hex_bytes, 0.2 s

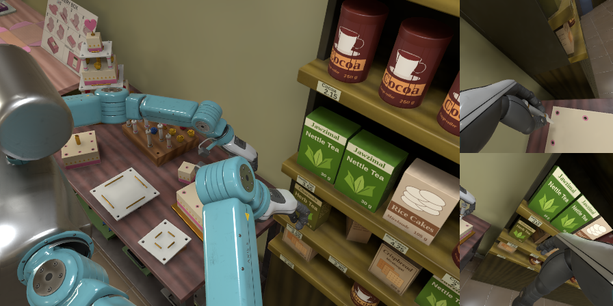R 96 610 440, 0 100 0, 90 0 44, 96, tips 15 -12 123, 21 106 124, 4 106 125. L 62 840 804, -1 100 0, -100 -1 6, 5, tips 15 -36 124, 24 -56 125, 7 -55 125. Base. Camera 1007, 2 68 73, 100 -3 0

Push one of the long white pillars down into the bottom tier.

80080080080080080000080080080080080080080080080089072A898800800800FFF8007F3800800800800800800800800800800
